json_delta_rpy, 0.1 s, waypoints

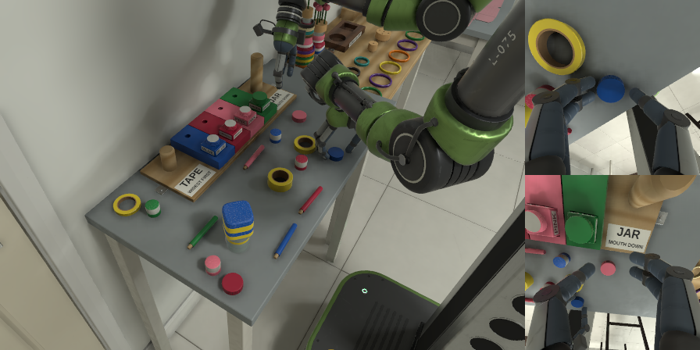R 559 -156 111, 0 0 -100, 26 -97 0, 47, tips 0 -33 145, 12 31 146, -12 31 147. L 348 -77 22, 0 0 -100, -70 -71 0, 47, tips 0 32 146, 12 -32 147, -12 -31 147. Base. Camera 135 650 689, 35 -59 -72, -84 -53 3

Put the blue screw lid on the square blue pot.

{"right": {"position": {"x": -0.2, "y": 0.3, "z": 0.0}, "grip": 0.38, "thumb": {"thumb_x": 0.0, "thumb_y": -0.2, "thumb_z": 0.0}, "index": {"index_x": 0.0, "index_y": 0.1, "index_z": -0.1}, "middle": {"middle_x": 0.0, "middle_y": 0.5, "middle_z": -0.5}}, "left": {"position": {"x": 0.0, "y": 0.0, "z": -3.3}, "rotation": {"roll": 0.0, "pitch": -0.1, "yaw": 0.0}, "grip": 0.36, "thumb": {"thumb_x": 0.0, "thumb_y": -2.4, "thumb_z": 0.0}, "index": {"index_x": 0.0, "index_y": 2.5, "index_z": 0.0}, "middle": {"middle_x": 0.0, "middle_y": 2.5, "middle_z": 0.0}}, "base": {"forward": 0.2, "left": -0.6, "turn_left": 0.0}}
